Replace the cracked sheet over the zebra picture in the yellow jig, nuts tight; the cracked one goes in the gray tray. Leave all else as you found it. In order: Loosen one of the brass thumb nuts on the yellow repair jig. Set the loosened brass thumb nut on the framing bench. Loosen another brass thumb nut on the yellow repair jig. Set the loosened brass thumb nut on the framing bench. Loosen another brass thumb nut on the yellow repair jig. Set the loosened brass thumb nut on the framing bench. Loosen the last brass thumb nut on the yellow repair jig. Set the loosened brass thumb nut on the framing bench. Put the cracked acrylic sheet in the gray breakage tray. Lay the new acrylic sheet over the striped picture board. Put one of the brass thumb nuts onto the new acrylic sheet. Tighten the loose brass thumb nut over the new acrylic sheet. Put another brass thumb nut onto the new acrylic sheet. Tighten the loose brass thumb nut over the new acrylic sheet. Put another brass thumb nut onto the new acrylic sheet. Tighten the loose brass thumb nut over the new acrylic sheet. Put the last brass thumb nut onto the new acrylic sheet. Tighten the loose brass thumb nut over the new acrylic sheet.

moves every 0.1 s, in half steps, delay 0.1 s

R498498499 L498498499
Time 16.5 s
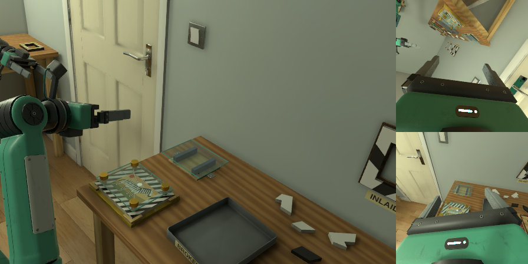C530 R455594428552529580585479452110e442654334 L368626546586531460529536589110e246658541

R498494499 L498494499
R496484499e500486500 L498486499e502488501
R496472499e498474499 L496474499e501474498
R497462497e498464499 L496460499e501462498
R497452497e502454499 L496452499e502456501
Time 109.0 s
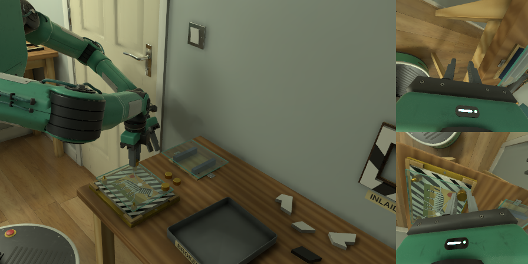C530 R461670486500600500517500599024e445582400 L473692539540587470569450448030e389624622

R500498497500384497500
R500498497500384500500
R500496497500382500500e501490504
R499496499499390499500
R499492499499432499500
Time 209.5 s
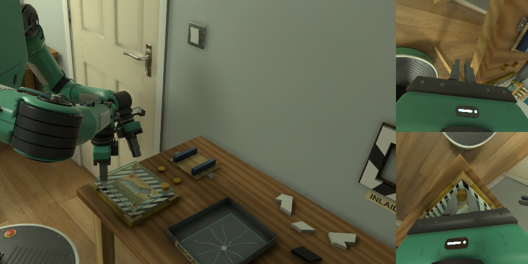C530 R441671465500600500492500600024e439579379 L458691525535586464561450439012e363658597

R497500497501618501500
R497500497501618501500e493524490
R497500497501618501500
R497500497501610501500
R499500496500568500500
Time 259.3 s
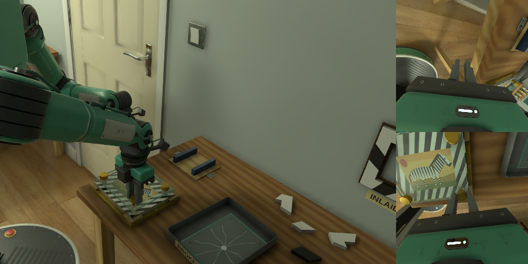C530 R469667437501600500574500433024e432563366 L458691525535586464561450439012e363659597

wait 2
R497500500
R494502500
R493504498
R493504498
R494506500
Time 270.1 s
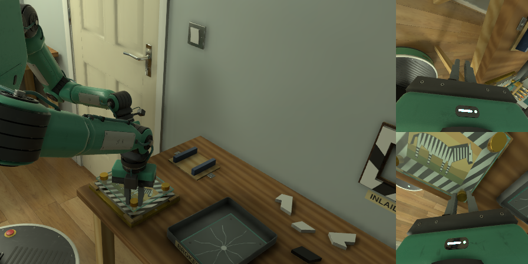C530 R468671437500600500600500492024e432571364 L458691525536586464561450439012e363659597

R499498499500500500500
hold
hold
hold
R497498500500500500500
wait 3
R499498499500492500512
R500500500500452500500
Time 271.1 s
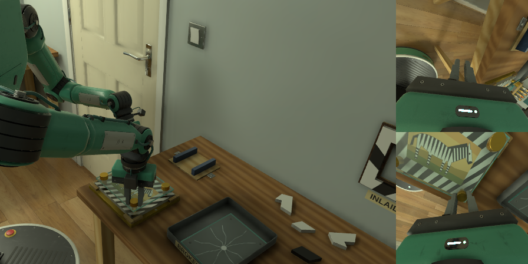C530 R468671437500600500600500491024e431571364 L458691525535586464561450439012e363659597

R500500500500412497500e504502507
R500500500500394497500
R500498500499392499500e504496507
R500498500499392499500
R499498501499390499500
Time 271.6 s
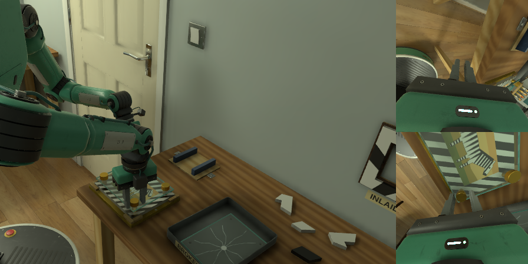C530 R469671437500600500579500562036e432570364 L458691525535586464561450439012e363659597

R497498500500390500500e500498500
R497498500500392500500
R497498500499392499500e501500501
R497500500499390499500
R499500499500392497500e503496506
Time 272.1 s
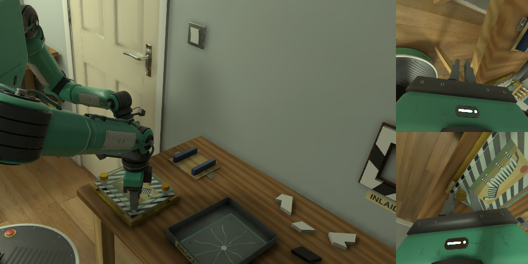C530 R469671437500600500486500599036e432570365 L458691525535586464561450439012e363659597

R499498499500392497500
R499496501499390499500
R497498500499390499500e504500507
R497500500499392499500
R497498500499392499500e501500501
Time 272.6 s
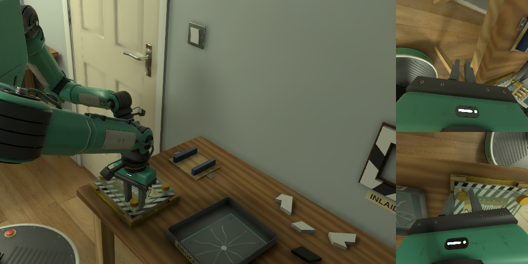C530 R469671437500600500408500539036e432570365 L458691525535586464561450439012e363659597

R497498500500392500500
R499498499500390500500e500496500
R499500499500390497500
R497498500500390497500e500496500
R497498500499392499500
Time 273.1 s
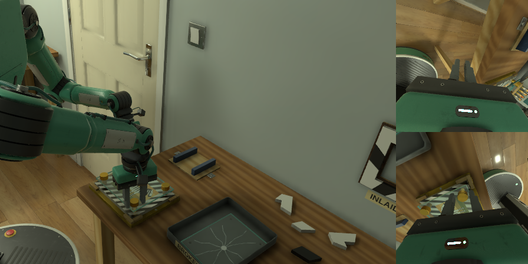C530 R469671437500600500420500440036e432569365 L458691525535586464561450439012e363659597

R499498499499392499500
R499498499499390499500e500498500
R499498499500390497500
R497498500501392499500e500498500
R499498499500398500500
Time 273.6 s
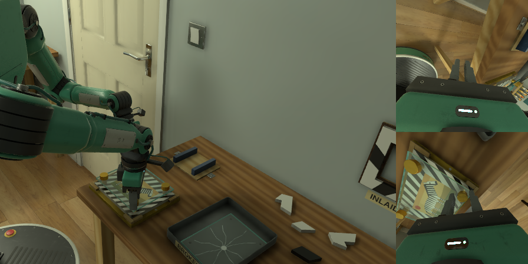C530 R469671437501600500510500401036e432569365 L458691525535586464561450439012e363659597

R499498499499436499500
hold
hold
R500498500500500500500
hold
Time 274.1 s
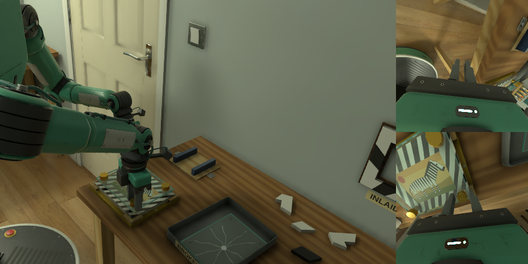C530 R468671437500600500556500417036e432569365 L458691525535586464561450439012e363659597

hold
R497498500500550500464e501502501
R499498499501600501500e500498500
R499500499501616501500
R500500500500618500500
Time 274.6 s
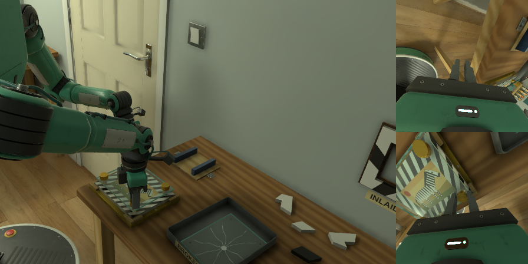C530 R469671437500600500522500403024e432569365 L458691525535586464561450439012e363659597

R499500501501618501500e501504501
R499500501501620501500
R499500501501618501500e501504501
R500500503501618501500
R500500503501618501500e504504507
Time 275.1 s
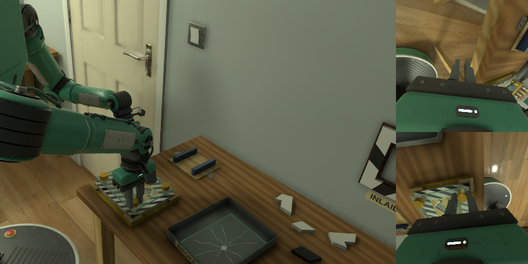C530 R468671437500600500422500437024e432569365 L458691525535586464561450439012e363658597

R501500504501618501500
R501500504501618501500e501504501
R503500503503620500500
R503500503501618499500e500500500
R504500504501618501500
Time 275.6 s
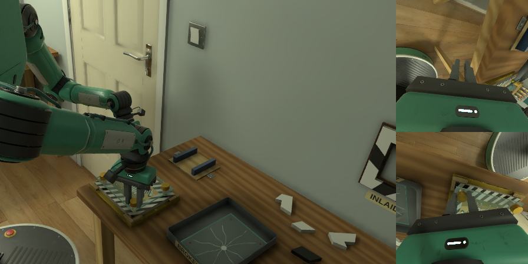C530 R468671437500600500410500543024e432570365 L458691525536586464561450439012e363658597

R506500503501618501500e501504501
R506500503501618499500
R504500502501618499500e500502500
R504500502501618499500
R504500502501618499500e500502500
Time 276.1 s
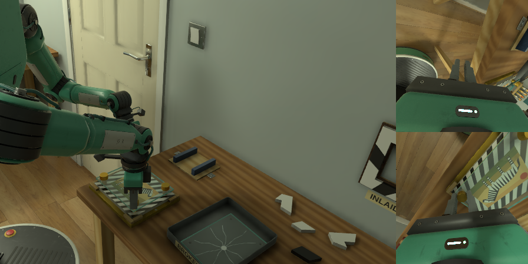C530 R468671437500600500500500600024e432570365 L457691525535586464561450439012e363659597

R506500500501618499500
R504500499503618500500e500504500
R504500499501618501500
R503500497500618500500
R503500497500610500500e501506501
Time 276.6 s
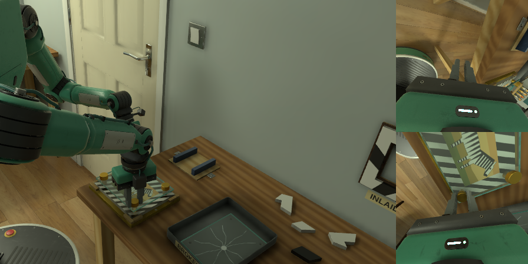C530 R468671437499600500590500544024e432571364 L458691525536586464561450439012e363659597

R503500497500570500500
hold
hold
hold
R499500499500500500500
hold
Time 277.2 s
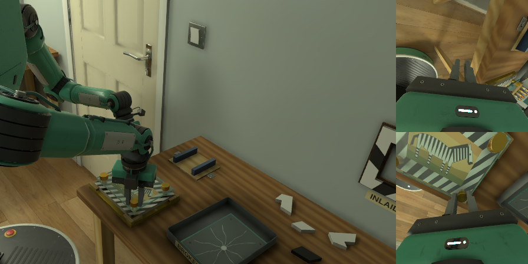C530 R468671437500600500600500492024e432571364 L458691525535586464561450439012e363659597

hold
hold
R497498500500500500500
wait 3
R500498497499450499512
R501500499499400499500e501500501
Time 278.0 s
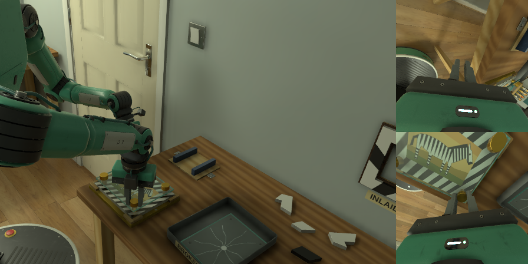C530 R468671437500600500600500492024e432571364 L458691525535586464561450439012e363659597

R501500499500384497500
R500498500499384499500e501498501
R497498500499384499500e504496507
R499498501500384500500
R497500500500382500500e503498506
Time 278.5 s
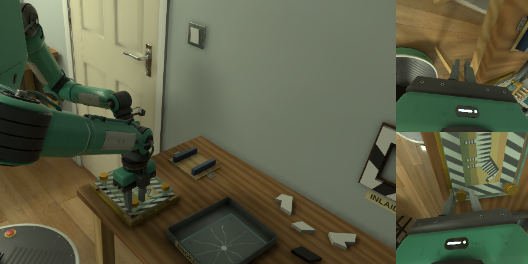C530 R469671437501600500559500581036e432570364 L458691525535586464561450439012e362658597

R499498499499382499500
R499498501500384497500
R499498501500386497500e501502501
R497498500499386499500
R499498499499384499500e504498507
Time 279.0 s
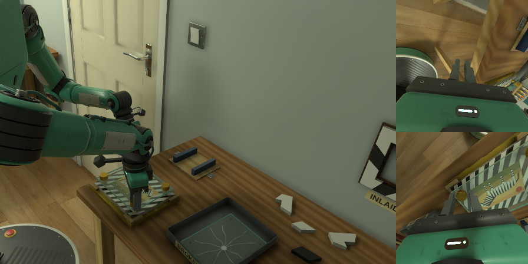C530 R469672437501600501454500589036e432570365 L458691525535586464561450439012e363659597

R497500500499384499500
R497498500499382499500e503496506
R497498500499384499500
R499498499500384497500e500500500
R497498497500384500500
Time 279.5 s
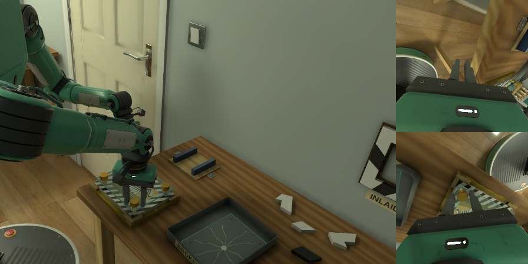C530 R469672438500600500400500499036e432569365 L458691525535586464561450439012e363659597

R499498499499384499500e501500501
R497500500500384497500
R497498500500384497500e503498506
R499498499499384499500
R499496499499390499500e503496506
